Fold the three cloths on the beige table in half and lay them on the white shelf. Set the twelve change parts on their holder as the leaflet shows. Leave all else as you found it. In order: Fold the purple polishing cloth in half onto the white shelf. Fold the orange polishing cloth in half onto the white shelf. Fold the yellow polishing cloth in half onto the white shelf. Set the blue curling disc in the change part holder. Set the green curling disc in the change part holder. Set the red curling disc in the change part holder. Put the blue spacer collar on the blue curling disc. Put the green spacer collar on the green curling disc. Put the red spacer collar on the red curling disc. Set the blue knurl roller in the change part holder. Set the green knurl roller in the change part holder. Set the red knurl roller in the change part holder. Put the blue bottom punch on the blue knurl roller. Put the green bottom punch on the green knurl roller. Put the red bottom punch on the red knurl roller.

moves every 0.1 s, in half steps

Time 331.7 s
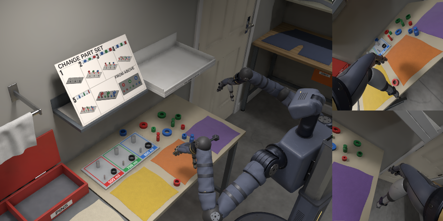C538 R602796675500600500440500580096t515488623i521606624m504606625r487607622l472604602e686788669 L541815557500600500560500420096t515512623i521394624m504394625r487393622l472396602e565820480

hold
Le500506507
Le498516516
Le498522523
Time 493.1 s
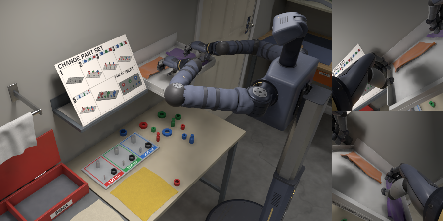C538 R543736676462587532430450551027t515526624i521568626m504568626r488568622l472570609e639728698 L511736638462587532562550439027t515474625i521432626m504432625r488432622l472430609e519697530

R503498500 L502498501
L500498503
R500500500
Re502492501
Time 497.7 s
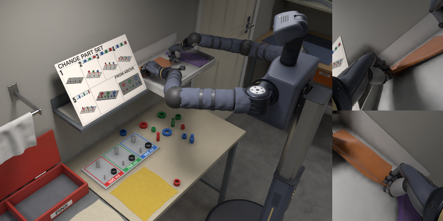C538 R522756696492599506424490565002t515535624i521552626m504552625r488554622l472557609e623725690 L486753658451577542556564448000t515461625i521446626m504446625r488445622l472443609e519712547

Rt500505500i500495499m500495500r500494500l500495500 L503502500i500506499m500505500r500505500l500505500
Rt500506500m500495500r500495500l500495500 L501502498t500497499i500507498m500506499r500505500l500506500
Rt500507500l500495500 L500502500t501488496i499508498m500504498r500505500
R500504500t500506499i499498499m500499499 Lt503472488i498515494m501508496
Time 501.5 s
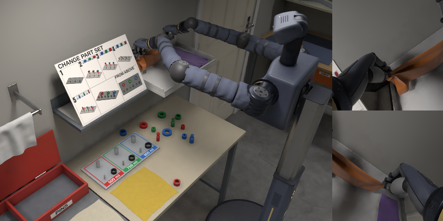C538 R509728707477595520426470560000t515541624i522549625m503546625r488547622l472549609e616713687 L475728667474594522569534436000t513457625i522448626m502448626r488453622l472451609e524689562

R481466518 L480470517495500496500
R485472514 L483474512497500498500
R490480510 L488480509498498499500
R495488504 L494490505
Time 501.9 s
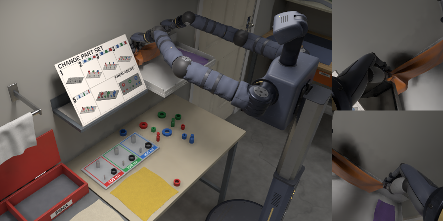C538 R505722710477595520426470560000t515541624i522549625m503546625r488547622l472549609e612708684 L472723670476595520570531436000t513457625i522448626m502448626r488453622l472451609e527688569

L499496502500500500500
hold
hold
hold
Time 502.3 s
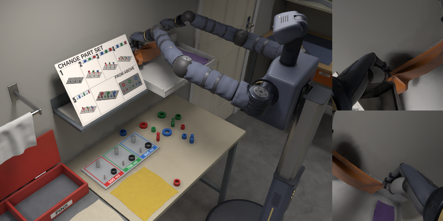C538 R505722710477595520426469560000t515541624i522549625m503546625r488547622l472549609e612708684 L471722671476595520570531436000t513457625i522448626m502448626r488453622l472451609e528688570

hold
hold
hold
hold
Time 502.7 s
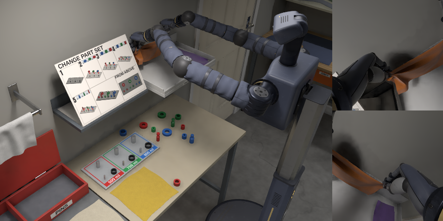C538 R505722710477595520426469560000t515541624i522549625m503546625r488547622l472549609e612708684 L471722671476595520570531436000t513457625i522448626m502448626r488453622l472451609e528688569

hold
hold
hold
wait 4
R504498498498500499500 L504500495498500499500
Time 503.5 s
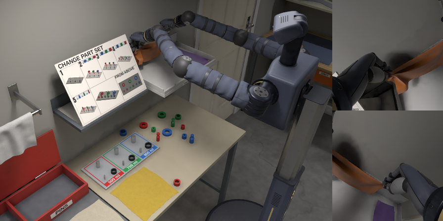C538 R505722710477595520426469560000t515541624i522549625m503546625r488547622l472549609e612708684 L471722671476595520570531436000t513457625i522448626m502448626r488453622l472451609e528688569

R508498496 L508500493497500498500
R513498492498500496500 L510498490496500495500
R517498490496500495500 L512498487496500495500
R517496490496500495500 L514498485496500495500
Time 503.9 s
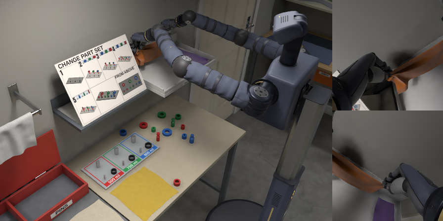C538 R508722709479596518426472561000t515541624i522549625m503546625r488547622l472549609e613708685 L474722669479596518571527435000t513457625i522448626m502448626r488453622l472451609e527687568

R517496490495500494500 L514500485496500495500
R514496491495500494500 L514500485495500496500
R514498491496500495500 L511498486494500495500
R513498492497500498500 L508498489
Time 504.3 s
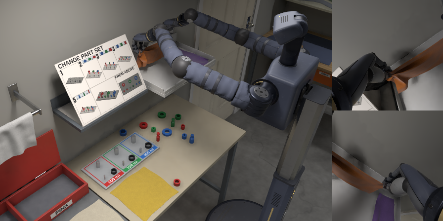C538 R511721706483597515424477562000t515541624i522549625m503546625r488547622l472549609e614707686 L477722666483597514572522434000t513457625i522448626m502448626r488453622l472451609e526686566

R511498496497500498500 L504498491498500496500
L502500494
hold
hold
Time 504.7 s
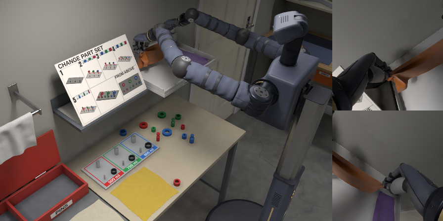C538 R512721705484598513424479562000t515541624i522549625m503546625r488547622l472549609e614707686 L478722665484598514572521434000t513457625i522448626m502448626r488453622l472451609e526686565

hold
hold
hold
hold
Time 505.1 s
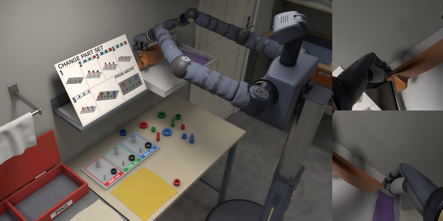C538 R512721705484598513424479562000t515541624i522549625m503546625r488547622l472549609e614707686 L478722665485598514572521434000t513457625i522448626m502448626r488453622l472451609e526686565

hold
hold
hold
hold
